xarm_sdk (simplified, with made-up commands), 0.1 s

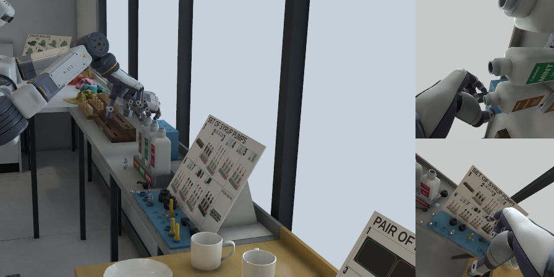R 421 -425 313, 1 0 -100, 100 0 1, 72, tips 15 -12 123, 15 106 124, 6 43 74, -10 40 66, -21 39 59. L 595 -2 201, 14 69 -71, -99 16 -3, 23, tips 15 -21 124, 15 -73 126, 6 -43 74, -10 -40 66, -22 -39 59. Base. Camera 44 -1988 659, 36 90 -25, 93 -36 4
right.set_servo_cartesian([420.8, -425.0, 312.6, 179.7, 0.1, 90.2])
right.set_gripper_position(633)
right.move_thumb(15.0, -12.0, 122.7)
right.move_index(15.2, 105.6, 123.7)
right.move_middle(5.8, 43.4, 74.4)
right.move_ring(-9.8, 40.1, 65.7)
right.move_little(-21.1, 39.2, 59.4)
left.set_servo_cartesian([594.6, -1.5, 200.9, -177.6, 45.0, -97.7])
left.set_gripper_position(201)
left.move_thumb(15.0, -20.6, 124.2)
left.move_index(15.4, -73.4, 125.6)
left.move_middle(6.0, -43.3, 74.0)
left.move_ring(-9.9, -39.8, 65.7)
left.move_little(-21.6, -39.5, 59.2)
base.move(0.0, 0.0, 0.0)

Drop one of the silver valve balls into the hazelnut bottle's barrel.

right.set_servo_cartesian([422.5, -421.2, 306.6, 179.7, 0.1, 91.2])
right.set_gripper_position(569)
right.move_thumb(15.0, -4.0, 124.7)
right.move_index(15.2, 101.6, 125.7)
right.move_middle(6.5, 42.8, 75.1)
right.move_ring(-9.9, 40.1, 65.8)
right.move_little(-21.5, 38.8, 58.9)
left.set_servo_cartesian([594.6, -1.5, 208.9, -177.7, 44.9, -97.8])
left.move_thumb(15.0, -20.7, 124.2)
left.move_index(15.3, -73.8, 124.9)
left.move_middle(5.7, -43.6, 73.7)
left.move_ring(-9.9, -39.9, 65.8)
left.move_little(-21.4, -39.5, 59.3)
